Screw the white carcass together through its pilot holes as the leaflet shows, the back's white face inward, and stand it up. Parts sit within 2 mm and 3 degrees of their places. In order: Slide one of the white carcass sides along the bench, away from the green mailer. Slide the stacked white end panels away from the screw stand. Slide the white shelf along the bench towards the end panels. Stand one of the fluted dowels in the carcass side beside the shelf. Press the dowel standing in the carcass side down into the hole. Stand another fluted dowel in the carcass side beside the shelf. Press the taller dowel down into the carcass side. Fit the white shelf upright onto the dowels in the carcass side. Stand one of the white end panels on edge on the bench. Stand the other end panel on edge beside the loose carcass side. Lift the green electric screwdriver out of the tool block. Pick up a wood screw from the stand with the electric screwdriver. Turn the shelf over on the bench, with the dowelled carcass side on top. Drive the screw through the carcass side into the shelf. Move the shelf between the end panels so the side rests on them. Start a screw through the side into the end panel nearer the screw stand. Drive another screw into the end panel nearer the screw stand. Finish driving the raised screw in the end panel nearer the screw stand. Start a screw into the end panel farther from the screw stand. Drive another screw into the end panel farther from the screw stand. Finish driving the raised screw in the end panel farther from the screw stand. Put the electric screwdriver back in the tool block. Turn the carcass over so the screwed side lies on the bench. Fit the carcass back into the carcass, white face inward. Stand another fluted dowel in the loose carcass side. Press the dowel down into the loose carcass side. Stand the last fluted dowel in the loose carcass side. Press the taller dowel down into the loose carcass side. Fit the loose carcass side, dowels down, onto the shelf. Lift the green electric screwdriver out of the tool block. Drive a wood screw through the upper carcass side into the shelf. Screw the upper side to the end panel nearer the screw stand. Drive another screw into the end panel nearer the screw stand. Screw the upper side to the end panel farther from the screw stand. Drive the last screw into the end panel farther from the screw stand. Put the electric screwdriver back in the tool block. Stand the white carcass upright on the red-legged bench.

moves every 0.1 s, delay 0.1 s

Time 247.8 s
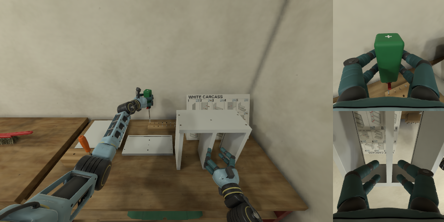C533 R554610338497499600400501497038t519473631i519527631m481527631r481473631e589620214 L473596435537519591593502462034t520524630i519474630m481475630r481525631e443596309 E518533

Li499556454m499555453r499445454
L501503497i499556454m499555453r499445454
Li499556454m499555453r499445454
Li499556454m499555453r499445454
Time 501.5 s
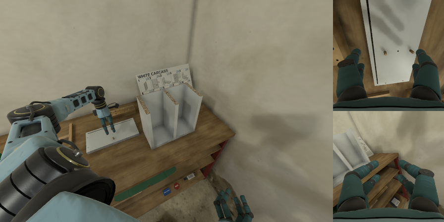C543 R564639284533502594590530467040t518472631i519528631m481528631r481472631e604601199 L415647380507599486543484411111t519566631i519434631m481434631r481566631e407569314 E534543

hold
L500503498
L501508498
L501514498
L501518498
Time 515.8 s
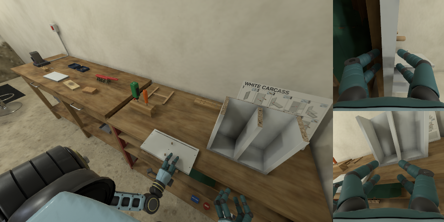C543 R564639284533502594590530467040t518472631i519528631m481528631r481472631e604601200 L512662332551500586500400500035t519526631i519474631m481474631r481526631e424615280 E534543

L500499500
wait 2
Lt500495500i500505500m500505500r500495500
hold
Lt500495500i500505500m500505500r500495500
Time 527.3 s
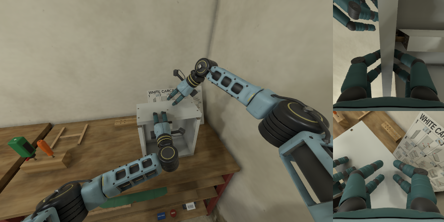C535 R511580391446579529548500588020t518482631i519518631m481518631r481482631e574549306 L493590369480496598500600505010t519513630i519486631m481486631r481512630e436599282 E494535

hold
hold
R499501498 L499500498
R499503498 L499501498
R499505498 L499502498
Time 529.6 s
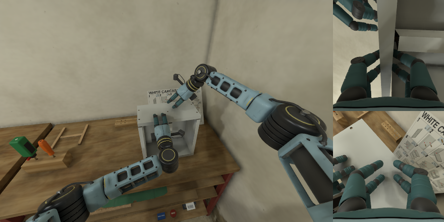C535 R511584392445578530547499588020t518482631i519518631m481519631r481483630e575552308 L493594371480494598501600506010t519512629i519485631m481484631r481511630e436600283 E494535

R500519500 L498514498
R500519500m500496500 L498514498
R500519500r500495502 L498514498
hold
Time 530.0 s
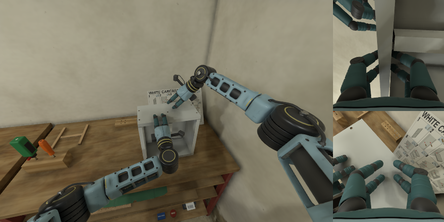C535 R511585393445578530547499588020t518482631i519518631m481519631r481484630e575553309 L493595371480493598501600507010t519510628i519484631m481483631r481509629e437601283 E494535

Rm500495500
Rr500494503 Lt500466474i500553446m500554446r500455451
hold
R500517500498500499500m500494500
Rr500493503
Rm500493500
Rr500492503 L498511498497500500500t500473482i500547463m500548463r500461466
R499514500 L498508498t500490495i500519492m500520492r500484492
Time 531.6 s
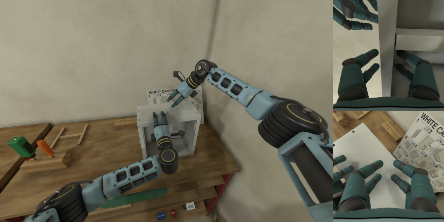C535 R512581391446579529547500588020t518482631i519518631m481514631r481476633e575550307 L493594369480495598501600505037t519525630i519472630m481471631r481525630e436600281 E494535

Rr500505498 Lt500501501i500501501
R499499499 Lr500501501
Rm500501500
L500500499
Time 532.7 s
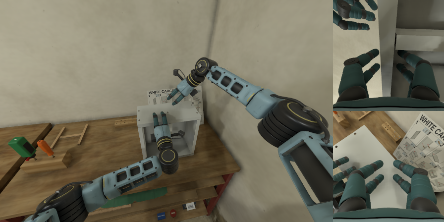C535 R512579391446579529547500588020t518482631i519518631m481518631r481481631e574549307 L493594369480495598500600505038t519527631i519473631m481472631r481527631e436600281 E494535

hold
L500500499
hold
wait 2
L500500493
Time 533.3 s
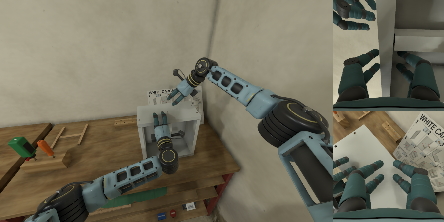C535 R512580391446579529547500588020t518482631i519518631m481518631r481481631e574549307 L493594369480495598500600505038t519527631i519473631m481472631r481527631e436600281 E494535

L501500486
L504501476
L505501469
L504503461
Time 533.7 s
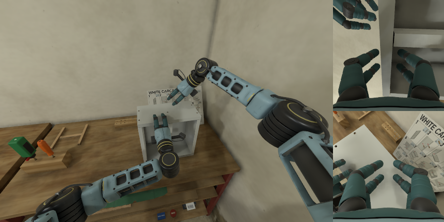C535 R512580391446579529547500588020t518482631i519518631m481518631r481481631e574549307 L494595365480495598500600505038t519527631i519473631m481472631r481527631e435601281 E494535

L499505456501499499500e491511488
L485510453503498497500e480513484
L470515452506497495500e469513478
L453520453508497492500e456513471
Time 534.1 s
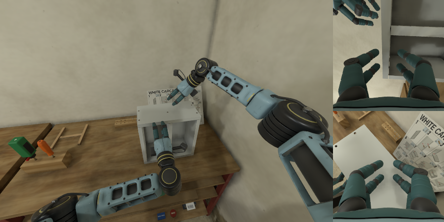C535 R512580391446579529547500588020t518482631i519518631m481518631r481481631e574549307 L493597352479494598502600506038t519527631i519473631m481472631r481527631e432604277 E494535

L441523454510497491500e447509465
L433525454510497489500e442504460
L428524453511497488500e440498457
L426523453510497487500e440491454
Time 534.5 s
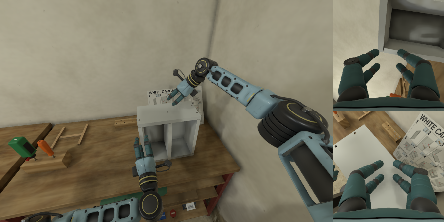C535 R512580391446579529547500588020t518482631i519518631m481518631r481481631e574550307 L476604338476488596511598515038t519527631i519473631m481472631r481527631e418608267 E494535

L426520452510498486500e442485453
L425518452510498485500e444477452
L425516452510499484500
L425513452510500483500
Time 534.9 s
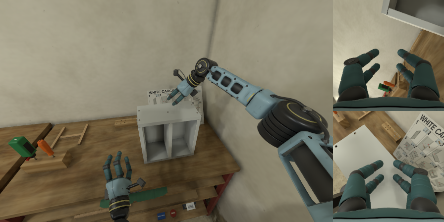C535 R512580392446579529547500588020t518482631i519518631m481518631r481481631e574550307 L453610324473482594526593525037t519527631i519473631m481472631r481527631e399604253 E494535

L424511452510500483500
L424508451509501482500
L424506451509501481500
L424503451508502479500
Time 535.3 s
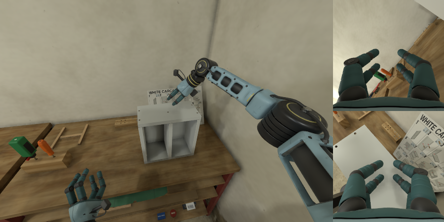C535 R512580392446579529547500588020t518482631i519518631m481518631r481481631e574550307 L430614310470479593543584533037t519527631i519473631m481472631r481527631e384591237 E494535

L425501452507502478500
R501500499 L424498452506502477500
L424495452506502476500
L424493452506502474500
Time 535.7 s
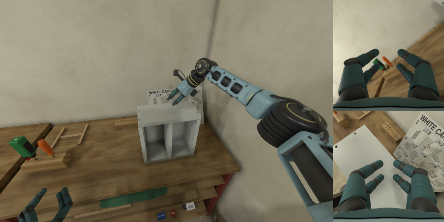C535 R512580392446579529547500588020t518482631i519518631m481518631r481481631e574550307 L406614295468480593562569536037t519527631i519473631m481472631r481527631e376572226 E494535

L424490453505503473500
L424488454504503472500e506437482
L425486455503503471500
L427484457503502471500
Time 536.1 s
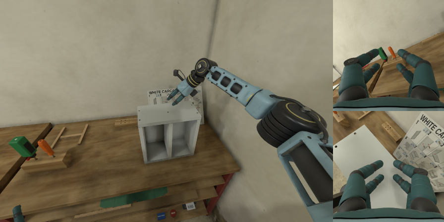C535 R512580392446579529547500588020t518482631i519518631m481518631r481481631e574550307 L383612281467485593581547536037t519527631i519473631m481472631r481527631e375551220 E494535

L431483459502502471500
L438483464501501473500
L445483469500501476500
L454485474500500479500
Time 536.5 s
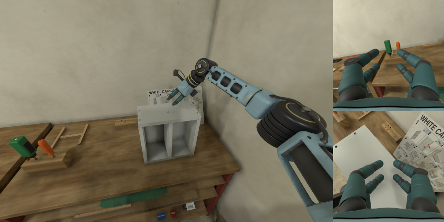C535 R512580392446579529547500588020t518482631i519518631m481518631r481481631e574550308 L362607270467494594592520533037t519527631i519473631m481472631r481527631e379536216 E494535

L463487479500500483500
L472490484500500487500
L480492488500500491500
hold
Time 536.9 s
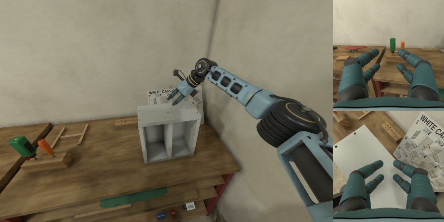C535 R512580392446579529547500588020t518482631i519518631m481518631r481481631e574550308 L350604264468500595595503532037t519527631i519473631m481472631r481527631e382529216 E494535

L495497496
L499498498500500499500
hold
hold
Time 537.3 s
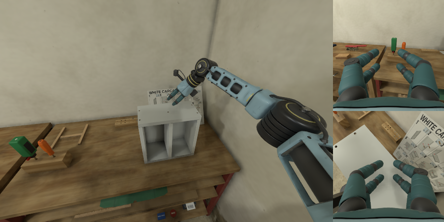C535 R512580392446579529547500588020t518482631i519518631m481518631r481481631e574550308 L348603262468502595595500532037t519527631i519473631m481472631r481527631e382528216 E494535

hold
hold
hold
L502499499
L503499499
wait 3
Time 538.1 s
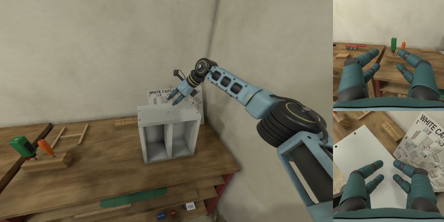C535 R512580392446579529547500588020t518482631i519518631m481518631r481481631e574550308 L348603262468502595595500532037t519527631i519473631m481472631r481527631e382528216 E494535

hold
B501502496
B505509484
B511519467
B517528451
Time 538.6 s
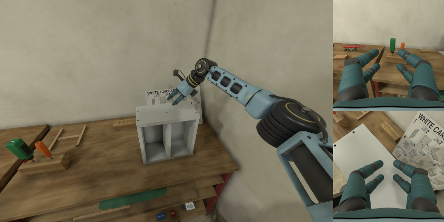C535 R511580392446579529547500588020t518482631i519518631m481518631r481481631e573550309 L348603263468501595595500532037t519527631i519473631m481472631r481527631e382528215 E494535

L497502502 B522535439
B525539431
B526541428
B525539430
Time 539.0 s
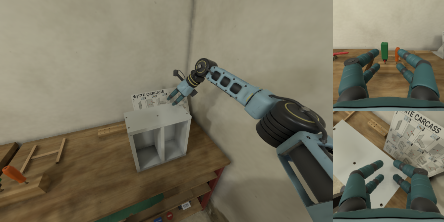C535 R512580392446579529547500588020t518482631i519518631m481518631r481481631e574550309 L348603263468502595595500532037t519527631i519473631m481472631r481527631e385528212 E494535

B522534438
B517527450
B511519465
B505510482
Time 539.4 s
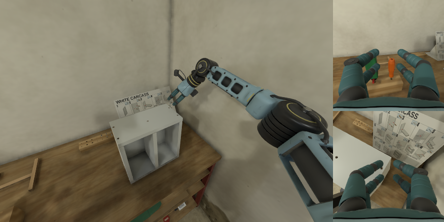C535 R513580392446579529547500588020t518482631i519518631m481518631r481481631e576550307 L349603262468502595595500532037t519527631i519473631m481472631r481527631e385527213 E494535

hold
hold
hold
hold
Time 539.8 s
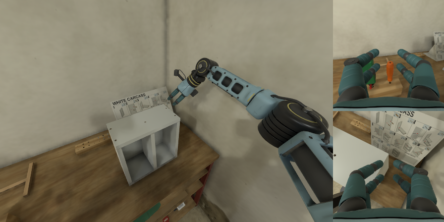C535 R512579392446579529547500588020t518482631i519518631m481518631r481481631e575550308 L348603262468502595595500532037t519527631i519473631m481472631r481527631e382528216 E494535

hold
hold
hold
hold
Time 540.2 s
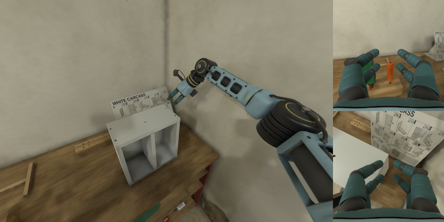C535 R512580392446579529547500588020t518482631i519518631m481518631r481481631e574550307 L348603262468502595595500532037t519527631i519473631m481472631r481527631e383528216 E494535

hold
hold
hold
hold
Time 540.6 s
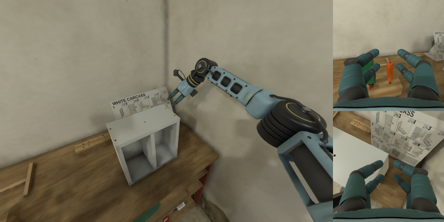C535 R512580392446579529547500588020t518482631i519518631m481518631r481481631e574550308 L348603262468502595595500532037t519527631i519473631m481472631r481527631e382528216 E494535

E512501
E538503
E572505
E606508
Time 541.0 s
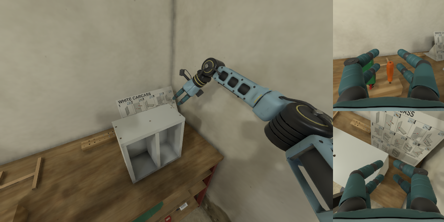C535 R524580391448579533554500584020t518482631i519518631m481518631r481481631e580550302 L351603274475502597597500525037t519527631i519473631m481472631r481527631e382528225 E498535

E631510
E645511
E645511
E631510
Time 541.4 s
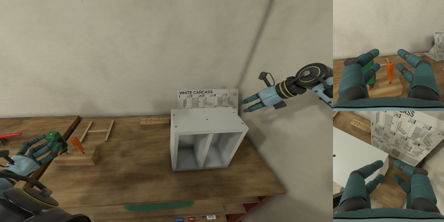C538 R602579358472579555589500546020t518482631i519518631m481518631r481481631e605549253 L393602344527502596596500473037t519527631i519473631m481472631r481527631e395527286 E528538

E603508
E567506
hold
hold
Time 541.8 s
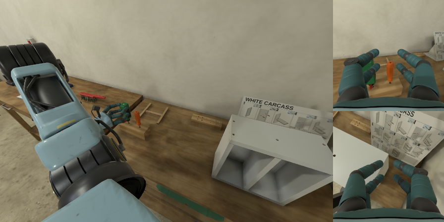C540 R645578307497579561600500505020t518482631i519518631m481518631r481481631e606548209 L449602379564502577577500436037t519527631i519473631m481472631r481527631e428526326 E552540

hold
hold
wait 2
L494506500t500504500i500497500m500497501r500503500
L488514503t500514500i500486500m500487501r500514500
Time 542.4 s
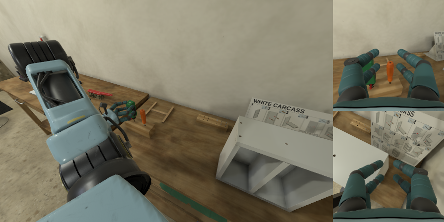C540 R647578302498579561600500503020t518482631i519518631m481518631r481481631e605548206 L454601381566502575575500434037t519527631i519473631m481472631r481527631e430526328 E554540

L480525506t500514500
L474533508
L470537509
L468536509
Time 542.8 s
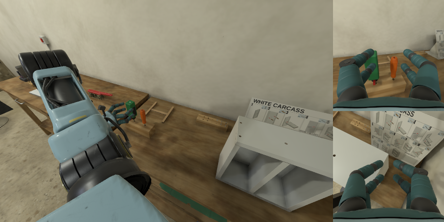C540 R647578303498579561600500503020t518482631i519518631m481518631r481481631e605548207 L449608383567502575575500433063t519540631i519461631m481461632r481539632e429533331 E554540

L470531508
L473525506
L478519504
L483513502
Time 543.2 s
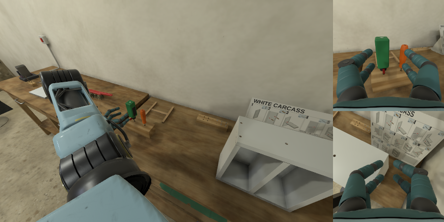C540 R647578302498579561600500503020t518482631i519518631m481518631r481481631e605548206 L440618385567501574574500433065t519541631i519459631m481460632r481540631e429546334 E554540

L489507500
hold
hold
hold
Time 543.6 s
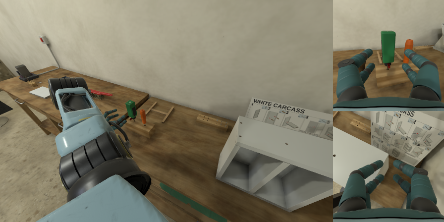C540 R647578302498579561600500503020t518482631i519518631m481518631r481481631e605548206 L435622386567502575575500433065t519541631i519459631m481460632r481540631e429551335 E554540

hold
L503500504
L507500509500501500500
L512501516
L516500520500502501500
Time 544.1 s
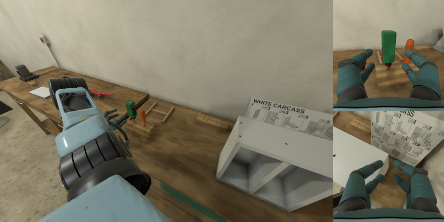C540 R647578302498579561600500503020t518482631i519518631m481518631r481481631e605548206 L436622388566502575575500434065t519541631i519459631m481460632r481540631e429551335 E554540

L519500523
L520500523
L520500522501501500500
L519500520
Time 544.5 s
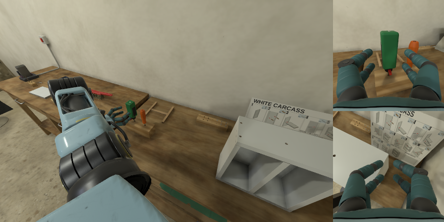C540 R647578302498579561600500503020t518482631i519518631m481518631r481481631e605548206 L441622394568502574574500432065t519541631i519459631m481460632r481540631e429551335 E554540

L517499517
L514499514500500500500
L509499509
hold
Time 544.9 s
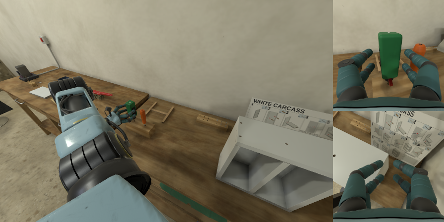C540 R647578302499579561600500503020t518482631i519518631m481518631r481481631e605548206 L447622401568501573573501432065t519541631i519459631m481460632r481541631e429552335 E554540

hold
hold
hold
Lt500495500i500505500m500504500r500496500
hold
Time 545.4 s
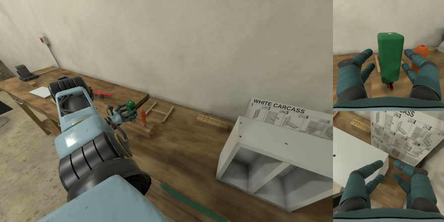C540 R647578302499579561600500502020t518482631i519518631m481518631r481481631e605548206 L448622402568502573573500432065t519541631i519459631m481460632r481540631e429552335 E554540

Lr500496500
Lt500495500i500505500m500504500r500495500
Lt500495500i500505500m500505500r500495500
Lt500495500i500505500r500495500
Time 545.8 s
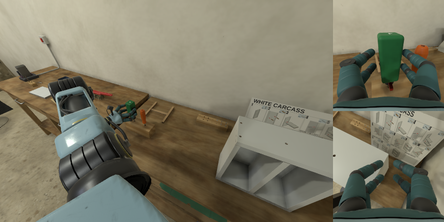C540 R647578302498579561600500503020t518482631i519518631m481518631r481481631e605548206 L448622402568502573573500432054t519535631i519465631m481464632r481536631e429552335 E554540

Lt500495500i500505500m500505500r500495500
Lt500495500i500505500m500505500r500495500
Lt500495500i500505500m500505500r500494500
Lt500499500i500505500m500506500r500494500
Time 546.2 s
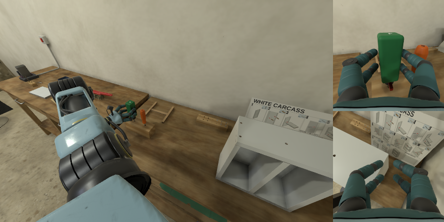C540 R647578302498579561600500503020t518482631i519518631m481518631r481481631e605548206 L448622402568502573573500432043t519529631i519470631m481469632r481530632e429552335 E554540

Li500502500m500506500r500494500
Lt500498499m500502499r500498499
Lt500480494i500527490m500527490r500472490
Lt500465484i500549472m500548472r500451471
Lt500457474i500558452m500557452r500442452
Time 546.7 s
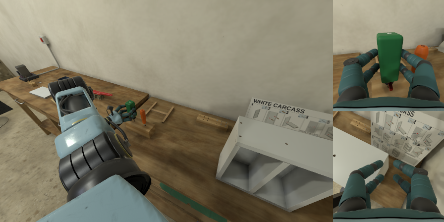C540 R647578302498579561600500503020t518482631i519518631m481518631r481481631e605548206 L448622402568502573573500432038t519527631i519472631m481473631r481527631e429552335 E554540

hold
Lt500460476r500445454
Li500557452
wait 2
L500493498
L500487498
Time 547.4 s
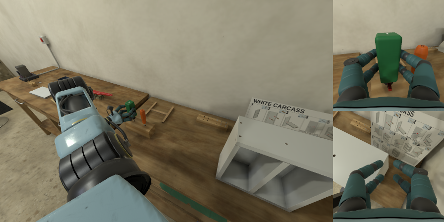C540 R647578302498579561600500503020t518482631i519518631m481518631r481481631e605548206 L448622402568502573573500432035t519524629i519473631m481474631r481525631e429552335 E554540

L500477498
L500468498
L502459499
L506453501
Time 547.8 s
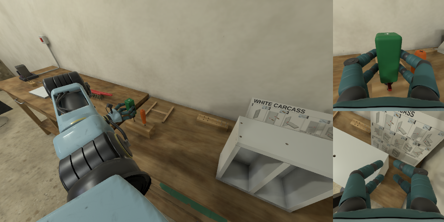C540 R647578302499579561600500502020t518482631i519518631m481518631r481481631e605548206 L448618402568502573573500432035t519524629i519473631m481474631r481525631e429547334 E554540

L516452507
L528453513
L545458519
L559464523
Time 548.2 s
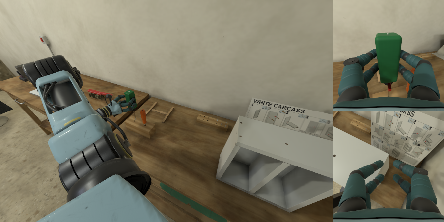C540 R647578302499579561600500503020t518482631i519518631m481518631r481481631e605548206 L452604404568502573574500432035t519524629i519473631m481473631r481524630e429535330 E554540

L571471524
L579475523500501500500
L584480519
L586485514
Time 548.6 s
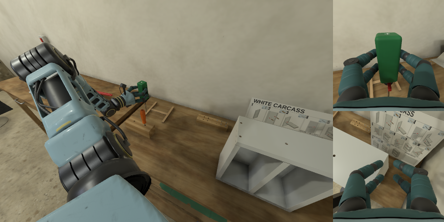C540 R647578302499579561600500502020t518482631i519518631m481518631r481481631e605548206 L472594412568502573573500432035t519524629i519473631m481473631r481524630e429530328 E554540

L588489509
L589492505
L590495501
L590498497
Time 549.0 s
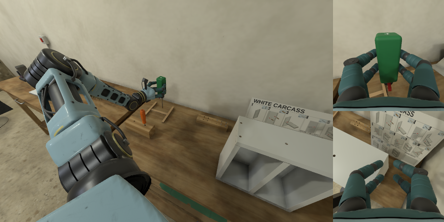C540 R647578302499579561600500502020t518482631i519518631m481518631r481481631e605548206 L499591416568502573573501432035t519524629i519473631m481473631r481524630e430535331 E554540

L590500494
L590503491
L590505487
L589507484t500461478i500557451m500557451
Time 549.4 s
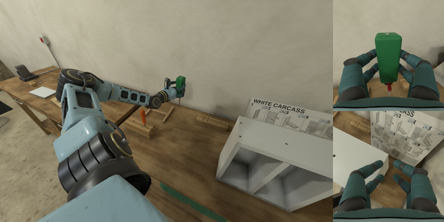C540 R647578302499579561600500502020t518482631i519518631m481518631r481481631e605548206 L526591416568502573573501432034t519524629i519473631m481473631r481524630e434551338 E554540

L589508482500500499500
L589510480
L589511477500500500500
L587512475
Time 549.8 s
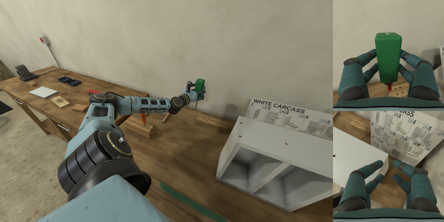C540 R647578302499579561600500502020t518482631i519518631m481518631r481481631e605548205 L553594412568502574574500432034t519524629i519473631m481474631r481524630e447574343 E554540

L583512473500500501500
L577512474
L566512476500499500500
L554513479
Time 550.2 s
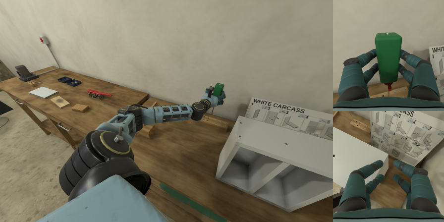C540 R647578302499579561600500502020t518482631i519518631m481518631r481481631e604548205 L579598406567502574574500433034t519524629i519473631m481474631r481524630e469587342 E554540

L538513484
L524513488
L512512492
L505510495
